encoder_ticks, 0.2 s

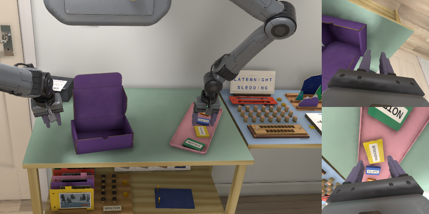R joints -21 65 -40 97 -17 -29 86, 202 -429 51, 17 -1 -99, 13 99 1, 68. L joints -58 22 -23 124 14 -41 21, 123 172 141, 35 -14 -92, -4 99 -16, 28. Torso joints 732. Base. Camera -1019 105 870, 83 -23 -50, -22 -97 8
1805,2785,1595,3153,1853,1719,3024,68,1391,2299,1790,3458,2210,1587,2286,28,732,0,0,2048

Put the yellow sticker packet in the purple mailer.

1817,2784,1579,3147,1858,1721,3025,68,1391,2299,1790,3458,2210,1587,2286,28,732,0,0,2048
